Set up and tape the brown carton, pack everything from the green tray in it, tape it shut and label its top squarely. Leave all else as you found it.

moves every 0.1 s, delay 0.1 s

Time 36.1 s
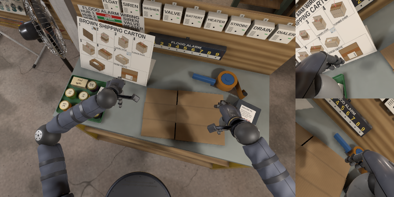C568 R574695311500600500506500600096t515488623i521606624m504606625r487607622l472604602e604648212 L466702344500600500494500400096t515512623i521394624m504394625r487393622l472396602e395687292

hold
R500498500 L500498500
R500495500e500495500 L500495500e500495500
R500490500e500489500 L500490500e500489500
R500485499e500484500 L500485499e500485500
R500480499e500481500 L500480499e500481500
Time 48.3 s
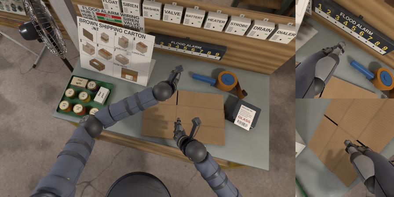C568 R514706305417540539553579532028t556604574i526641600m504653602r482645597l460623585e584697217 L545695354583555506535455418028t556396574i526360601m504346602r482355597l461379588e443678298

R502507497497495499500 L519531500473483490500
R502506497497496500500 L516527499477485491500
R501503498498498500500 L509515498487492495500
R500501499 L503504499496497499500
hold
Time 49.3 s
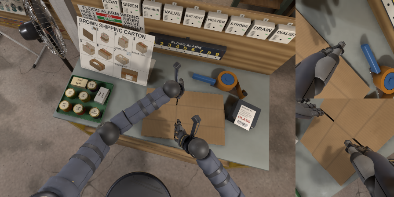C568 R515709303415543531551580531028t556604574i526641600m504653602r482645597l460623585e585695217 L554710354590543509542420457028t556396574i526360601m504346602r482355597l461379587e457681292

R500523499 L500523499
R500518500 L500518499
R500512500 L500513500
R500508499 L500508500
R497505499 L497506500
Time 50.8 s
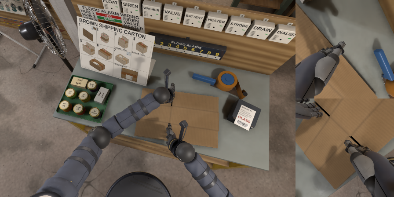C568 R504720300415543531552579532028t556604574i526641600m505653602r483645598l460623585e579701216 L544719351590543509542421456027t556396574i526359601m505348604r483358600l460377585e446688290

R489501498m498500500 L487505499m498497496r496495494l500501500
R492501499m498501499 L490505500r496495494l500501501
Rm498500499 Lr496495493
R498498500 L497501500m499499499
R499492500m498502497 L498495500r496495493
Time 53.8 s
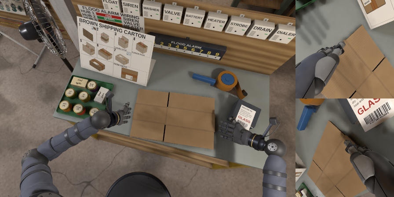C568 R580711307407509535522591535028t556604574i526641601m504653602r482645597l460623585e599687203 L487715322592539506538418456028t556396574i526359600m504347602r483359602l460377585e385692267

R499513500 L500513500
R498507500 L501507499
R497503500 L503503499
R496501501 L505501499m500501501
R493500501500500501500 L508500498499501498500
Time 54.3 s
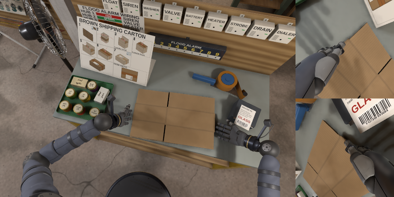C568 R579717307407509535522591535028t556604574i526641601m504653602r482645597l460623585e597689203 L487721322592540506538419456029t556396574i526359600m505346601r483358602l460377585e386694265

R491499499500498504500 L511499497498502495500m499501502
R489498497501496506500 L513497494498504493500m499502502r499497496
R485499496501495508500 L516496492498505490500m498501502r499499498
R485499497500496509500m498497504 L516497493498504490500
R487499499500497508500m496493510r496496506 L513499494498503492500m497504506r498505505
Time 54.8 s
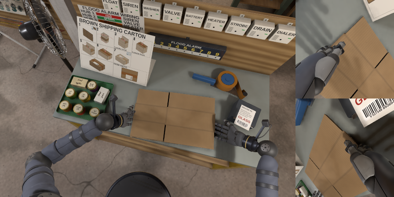C568 R576716306405505532517592537031t556604574i526641601m507659594r485650590l460623585e596690203 L491720320594535502532416455031t556396574i526359600m506342595r484351592l460377585e387695265

R487497501m495491512r496494508 L512501496i500500499m497507510r497506507
R488495501500498507500m495491513r496492511 L509503497m496509512r496506506
R488491502m495491512r496489513 L506503498497501494500i500500499m496511513r496507507e499501498
R488486504500499507500m496489515 L503504499498500495500i501496495m496511513r496507507e498500498
R485480505500499506500m497487516r498488514 L502504499498500496500m496511512r496508506
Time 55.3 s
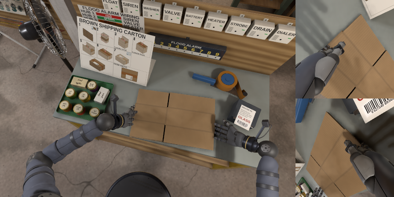C568 R575714305405504532516592536032t556604574i526641601m505662591r482652587l460623585e596690202 L492719320594535501532416455030t556396574i526361603m506342596r483351593l460377585e388695266

R480477505500499505500m498487515r499489513 L503504498498501496500m497511512r497507506
R471475506500499501500m498488514r499489513 L504504497498501495500m497511512r497505503
R461474507499498496500m498488513r499489512 L505503497r497507507
R463480506500498497500m498487513r500489512 Li500497496m497512513r497507508
R474491504m497487512r500488513 Lm497512514r497509511
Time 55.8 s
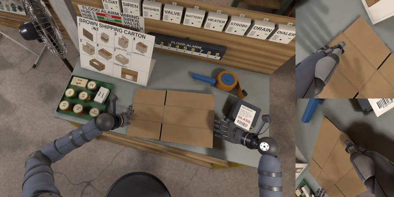C568 R569702307407515534527590534030t556604574i526641600m504656599r481647594l460623585e600686203 L489720321592539504537419455031t556396574i527360601m504341594r482350589l460377585e387694266

R482499503m497488512 Lm497513515r498513514
Rm497488511r500487514 Lm497515517r497511514
Rm497487512r500486515 Lm498516518r498514516
R487506502500497509500m496488511r501485515 L509502496497502492500m498517519r498513515
R489514502500497508500r501486515 L507502496m498518519r498514516
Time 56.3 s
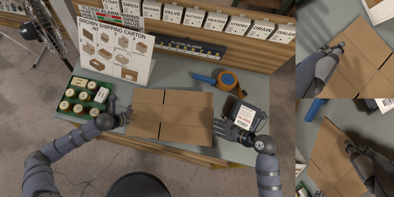C568 R566700308408519534531589534030t556604574i526641600m505656598r481648594l460623585e600685204 L489720321591540505538419455031t556396574i526360601m504340594r482349588l460377585e387694267

R491519501 L506501497497502492500m498519520r498515517
R492520501501498508500m496487512r502486514 L506501497m498520520r498515516
R493520501501499507500m496487513r502484515 L505500497497501493500m498520519r498514515
R494520501m496487513 L505500497498501493500m499521519
R495519501501499506500m496488512r503487512 L505500497m499520518r499511511
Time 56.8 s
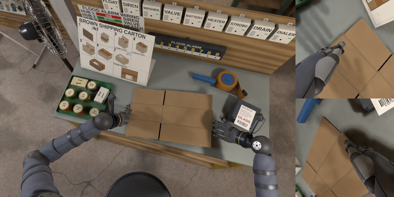C568 R568709308408520534532589533028t556604574i526641600m505652601r481644598l460623585e599687203 L487720322591542505539420455029t556396574i526359601m504346601r481354596l460377585e386693267

R495519501 L505499497498501493500r500510511
R495515502500500503500m496489511 L504498498499500495500
R496509502500500499500r503490509 L501496499499500497500m500517514r500508508
R496504502500500497500r504491508 L498495500499500498500r501505505
R494502501499500498500r504495504 L494497501500501499500m501515512r501503502
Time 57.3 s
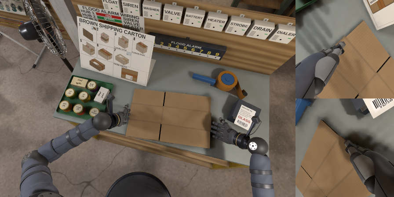C568 R570718309410524535536588532025t556604574i526641600m504647608r481639604l460623585e597689202 L485720322590542506541420456026t556396574i526359601m502352608r480360604l460377585e384693266

R494501501499500499500m497497503 L492501501500501499500m501514510r502501500
R496502501500499498500m500504497r501504497 L492506501m501499499r501497497
R498501500500499498500m502508493r498508493 L496508501m501487490r501492493
R498500500m503509491r498509491 L500509500500500500500m501486489r501497497
Rm502507493r498506493 L501507499m500490491r500496495
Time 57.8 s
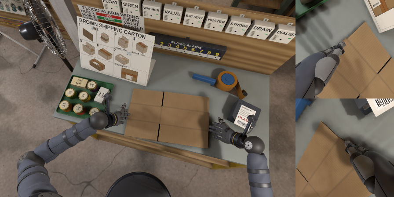C568 R568719309411530534541586531025t556604574i526641600m502646610r484638605l460623585e597689203 L482721323590542506540420456021t556396574i526359601m504361615r482360603l460377585e382691265

Rm501505495r499504496 Lm500489490
Lm498488489
Lm497486487
Lm497485486
Lm497484484
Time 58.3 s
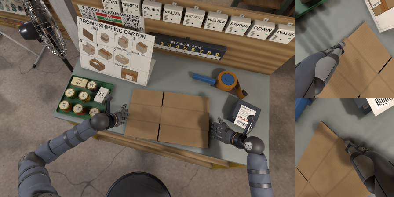C568 R568719308411530534541586531029t556604574i526641600m504654602r483645598l460623585e597689203 L482721323590543506541421455022t556396574i526359601m506360614r482356598l460377585e382692265

R500501502 Lm497483482
R499501503 Lm496482481
R499501504 Lm496482480
Lm495481477
Lm494484477
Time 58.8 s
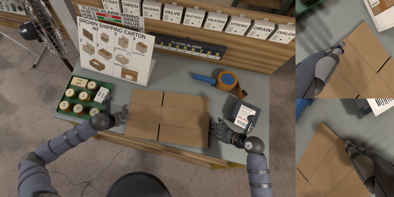C568 R568719309411530534541586531029t556604574i526641600m504654602r483645598l460623585e597689204 L483721322590543506541421455026t556396574i526359601m507351607r482356598l460377585e383692265

Lm497494491
R499500500 Lm497495491
R494499502 L499503499m497497495
R489498503500499500500 L499501499499500498500m497498496
R487496501501498503500i500500499 L503498497498501493500m497499498
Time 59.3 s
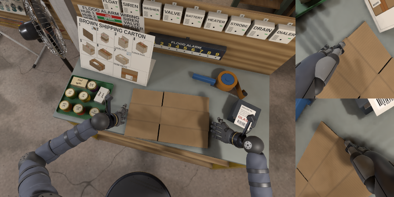C568 R567719309411530534541586531029t556604574i526641600m504654602r483645598l460623585e597689204 L482722323590544506541421455032t556396574i526359600m505340593r483356598l460377585e383692265

R488494499501497506500 L506495495497503488500m497500500
R488492497501496509500i500500499m501501499 L508493493497504485500m497502502r499501502
R487490497501495511500i500504495m501498502 L509493493497504484500m497502503r498502503
R488490498501496511500m500495506r499494507 L507494494496503485500
R491489499502497512500 L505495495496503485500m498507510r497508512e493497494
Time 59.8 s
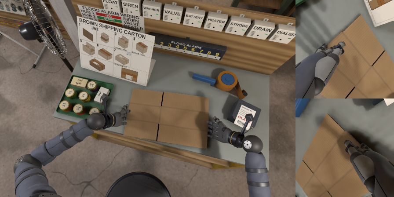C568 R563716308407522530532588534031t556604574i526639603m505661591r483652588l460623585e596690204 L483719321596529501527415456034t556396574i526359600m504336587r484346584l460377585e379691262

R494488499502498513500m500490513 L504497495497502487500m498511515r497510515
R497487499501498514500i501503496m500488516r498491512 L505498496497501488500m498513518r496512518
R499486499501498516500m500486518r498490513 L507499496m498514519r496513518
R500486500502498516500m499485519r498489514 Lm497514518r496514518
R496492500m499484519r498488514 L509501496497502493500m497515518r496515518
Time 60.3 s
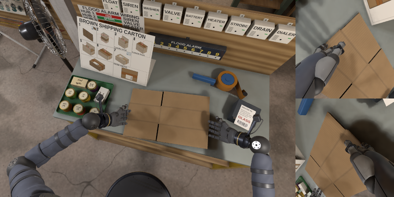C568 R565708307405509530519591536032t556604574i526640601m505661590r483652587l460623585e596689204 L481716321598520500518412456032t556396574i526359600m505338589r484347587l460377585e375688260

R492497501m499484519r498488514 L510501495m498515518r496515518
Rm499484518r498488513 Lm498515518r496516518
Rm499483518r498488514 Lm498516518r496516518
Rm498482519 Lm498516518r496517518
Rm498484516r498487513 Lm498516517r496518519
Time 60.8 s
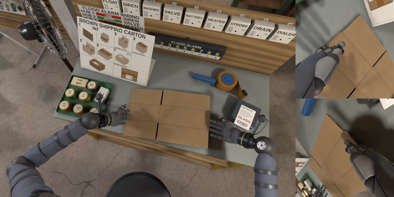C568 R567706307405505530516592536030t556604574i527640601m505657598r483647594l460623585e597689203 L480717321598522501520412457031t556396574i526359600m504342595r483350591l460377585e375688261

Rm498484516r498486514 Lm498517518r496519519
Rm498484516 Lm499518518r496520519
Rr498487512 Lm499518519r496520519
R485501501m497485514r498489511 L513499494497502491500m499519519r496521519
R480501504500499509500m497486513r497490510 L510502495497501495500m499517517r496522519
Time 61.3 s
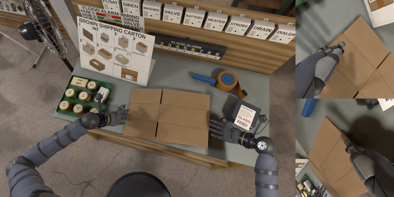C568 R568706307405506531518591536028t556604574i527640601m505653603r483643599l460623585e597689203 L480717322597523501521413456030t556396574i526359600m504344598r482352594l460377585e375688261

R473498506500500507500r497490509 L507506497498500499500m500519518r497522519
R462489507499499502500r497489510 L507505498498500497500r497521517
R456482507499498498500m496487512r497490510e499498511 L508503497r498519515
R463488506500497501500r496490509 Lm501514513
R474498503500497507500r496490510 Lm501513512r498517513
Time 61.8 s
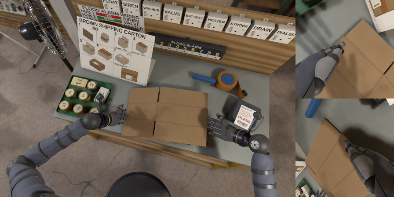C568 R561701309408518534530589534028t556604574i527641601m505653602r483645598l460623585e599686205 L478719323595531504530415456027t556396574i526359600m503349605r482358600l460377585e375687261

R481504502r496490509 Lr498516512
Rr496489510 Lm501513511r498515512
R480504503500496510500 Lr497514512
R464496505498496501500m496485513r496489511 L512501496497502491500i500500499m501513511
R448488508497497491500r496488511 L512501497497502492500m501512510r497513511
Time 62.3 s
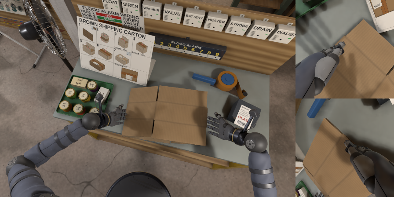C568 R558699310409522534534588534028t556604574i527641601m505654601r483645597l460623585e599685206 L477719322595531505530415456027t556396574i526359600m504350606r482358601l460377585e375687261

R443488509496497485500m496484514r496488512 L515501497m501511510
R449494509496497484500m496484515 L521501496497502492500i501496495m501510509r497512510
R462500507496497486500m497484515r496488512 L533501494498502492500m501509508r497512510
R476504505497497489500m497483515 L545502492498502492500r497512511
R487507503497498492500m498484514 L553502490m500511510r497513512
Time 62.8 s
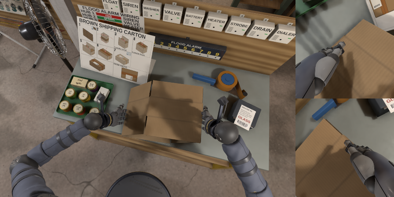C568 R541693313427561532569567528028t556604574i527641601m503653602r482644598l460623585e596678226 L480719322594534506533416457028t556396574i527360601m505347602r483356598l460377585e379690263

R489510502497498495500 L555502490i500497496
R483511502497498498500 L547502491496503486500r495516515
R473513504497498501500m498484515 L536501493496503481500m498513514
R462518506497497503500 L519500495494503475500i500497496e494505484
R454524508497497505500m497484516 L505499497493503469500i500497496m498514515r494518518e478498479
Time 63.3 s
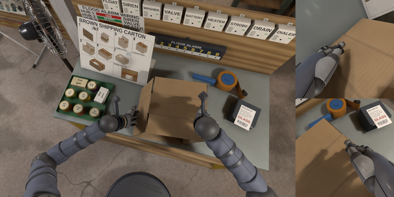C568 R538691314447579532585547525029t556604574i527641601m505654600r484646596l460623585e591673238 L495718321595532507531416456030t556396574i527359600m506343597r484352593l460377585e392698265

R453531508496497506500 L497501499493503466500m497515516r494519518e474495477
R455536508496497507500m495481519 L496502499492503465500i499498496m497516516r493520518
R462540509496497508500m494481518r493486513 L496503501492503466500i499500498m497515514r494518516
R471526507498499504500m498493505r500500499e479509507 L484500506495500471500i500500499m499510508r497507505e497507475
R472518501499500500500m499498501r503507493e484496511 L479501503496499475500i500500499m500505504r497502501e512520467
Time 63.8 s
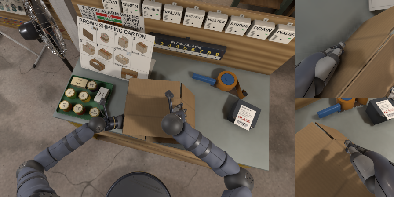C568 R517702318454585527588540525022t556604574i527641600m502640615r479634608l460623585e575676250 L490717321599487503489407465023t556396574i526359600m503358613r477369610l460377585e380695256

R472517500500500498500m500499500r504510491e484494512 L479501499497500477500i501497496m501502502r502501501e522526466
R476521502499499497500m499497502r503505495e482500509 L483501501498500479500m502501501r504499500e525524473
R481523503498499498500m498493506r502503497e482505505 L489502503498500481500m503502501r505499500e524519481
R489518503m497493507r501502498 L497499502499501487500m502501501r502500500e517512491
Ri500502498 Li500497496m502501501r502499500
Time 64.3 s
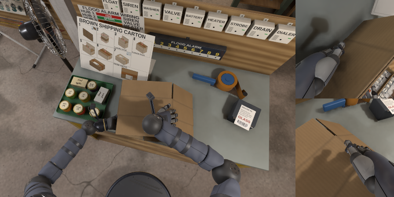C568 R505710319463589526592531524029t556604574i527642599m505653602r482645596l460623584e565674256 L479719322588452507456415470025t556396574i527360601m503353609r478363606l460377585e388705242

R496511500i500501498m497491510r501500500l500499502 Lm501501501r503499499
Ri499500499r500499502 Lm501501501r503499499
R499508501499499507500i499497502m496489512l500497504 L506496501500501500500m501500500r504498498
R509498500499499510500i499496503m496489511r500497504l499498502 L514493500502501509500m500499499r504499498
R520487498500499512500i499500499m496490510r500498502l499498503 L522491499504501518500m500499499r504499498
